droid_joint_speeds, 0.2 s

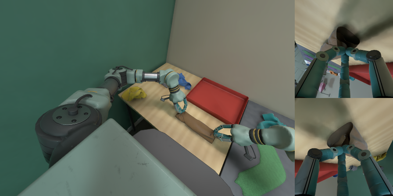R joints 59 46 -71 104 -113 74 99, 476 -117 49, 3 56 -83, -35 78 51, 0, tips 0 -10 143, 7 -1 147, -7 -2 147. L joints 63 41 -74 98 -108 76 89, 488 96 50, -4 -56 -83, 45 73 -52, 2, tips 0 13 144, 8 0 146, -6 0 147. Torso joints 361. Base. Camera 85 49 591, 49 41 -77, 64 -77 0

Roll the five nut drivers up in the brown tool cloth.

[-0.01, 0.00, 0.01, -0.01, 0.01, -0.01, 0.01, 0.97, 0.000, 0.000, 0.000, 0.000, 0.000, 0.000, 0.000, 0.000, 0.000, -0.02, 0.00, 0.01, 0.00, 0.01, -0.02, 0.01, 0.98, 0.000, 0.000, 0.000, 0.000, 0.000, 0.000, 0.000, 0.000, 0.000, 0.000, 0.000, 0.000, 0.00]
